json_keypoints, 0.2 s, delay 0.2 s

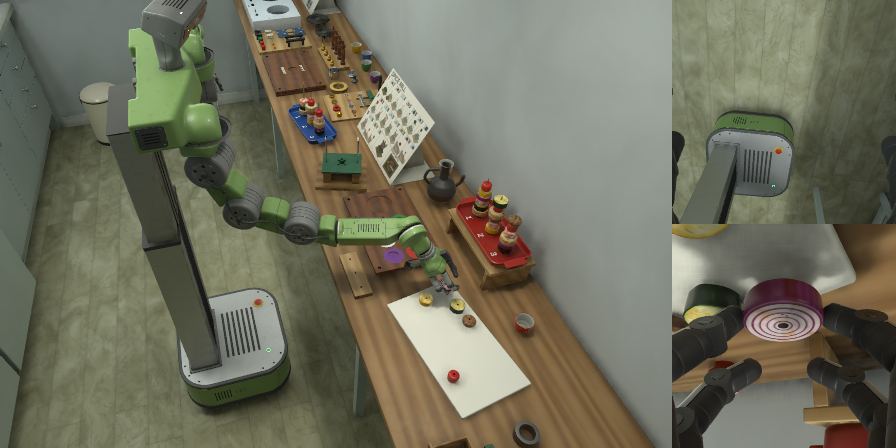R 715 -456 917, 53 -22 -82, 38 93 -1, 43, tips 18 -29 147, 18 29 147, -18 22 145, -18 -23 145. L 96 749 1009, 0 0 -100, 100 10 0, 126, tips 18 74 147, 18 -74 147, -18 -74 147, -18 74 147. Base. Camera 108 -1283 2141, 20 68 -71, 96 -28 0
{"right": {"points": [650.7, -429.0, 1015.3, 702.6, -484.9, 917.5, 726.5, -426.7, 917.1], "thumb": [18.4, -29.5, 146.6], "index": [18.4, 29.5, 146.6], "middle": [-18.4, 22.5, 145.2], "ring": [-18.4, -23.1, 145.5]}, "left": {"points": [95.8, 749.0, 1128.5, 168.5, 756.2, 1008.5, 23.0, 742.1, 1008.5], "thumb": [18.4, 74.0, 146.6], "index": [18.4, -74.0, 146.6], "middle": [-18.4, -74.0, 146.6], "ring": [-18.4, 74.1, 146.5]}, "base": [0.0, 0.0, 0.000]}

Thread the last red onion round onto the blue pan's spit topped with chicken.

{"right": {"points": [616.5, -339.2, 1081.1, 674.5, -383.6, 983.0, 689.4, -337.9, 982.9], "thumb": [18.4, -24.1, 145.6], "index": [18.4, 22.5, 145.1], "middle": [-18.4, 22.9, 145.8], "ring": [-18.4, -22.7, 145.6]}, "left": {"points": [94.9, 749.9, 1127.9, 167.6, 757.1, 1007.9, 22.2, 743.0, 1007.9]}}
